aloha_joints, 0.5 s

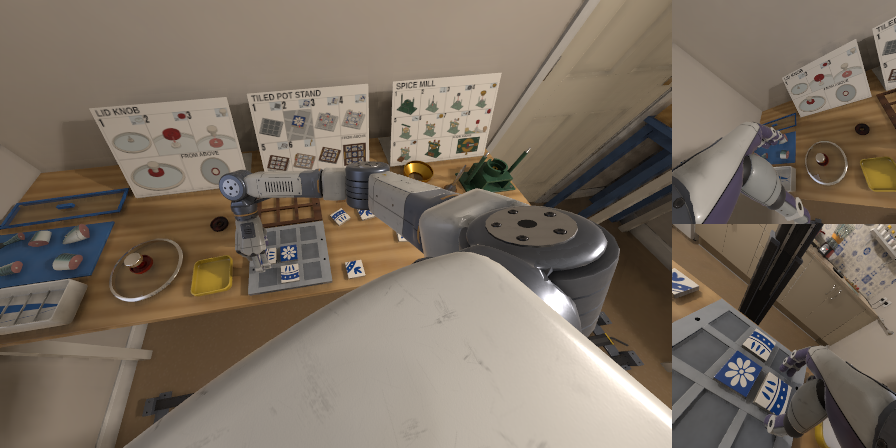R joints 57 15 -74 69 94 -93 -105, 466 -32 44, 0 0 -100, -90 43 0, 65, tips 15 7 124, 24 86 125, 7 87 126, -10 41 62, -21 39 57. L joints 91 60 -58 113 74 -97 47, 522 275 448, 0 0 -100, -100 0 0, 96, tips 15 12 123, 21 -106 124, 4 -106 125, -13 -107 122, -28 -104 102. Torso joints 783. Base. Head -35 57. Camera 107 -40 661, 44 -31 -84, -57 -82 0
[1.593, 1.048, -1.007, 1.977, 1.300, -1.692, 0.827, 1.00, 0.015, 0.012, 0.123, 0.021, -0.106, 0.124, 0.004, -0.106, 0.125, -0.013, -0.107, 0.122, -0.028, -0.104, 0.102, 0.989, 0.268, -1.292, 1.198, 1.634, -1.629, -1.833, 0.67, 0.015, 0.007, 0.124, 0.024, 0.086, 0.125, 0.007, 0.087, 0.126, -0.010, 0.041, 0.062, -0.021, 0.039, 0.057, 0.783, 0.000, 0.000, 0.000, -0.611, 0.998]

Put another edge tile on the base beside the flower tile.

[1.592, 1.050, -1.007, 1.977, 1.300, -1.691, 0.826, 1.00, 0.015, 0.012, 0.123, 0.021, -0.106, 0.124, 0.004, -0.106, 0.125, -0.013, -0.107, 0.122, -0.028, -0.104, 0.102, 0.923, 0.563, -1.165, 1.437, 1.679, -1.547, -1.617, 0.68, 0.015, 0.007, 0.124, 0.024, 0.087, 0.125, 0.007, 0.088, 0.126, -0.010, 0.041, 0.065, -0.021, 0.039, 0.059, 0.783, 0.000, 0.000, 0.000, -0.610, 0.998]
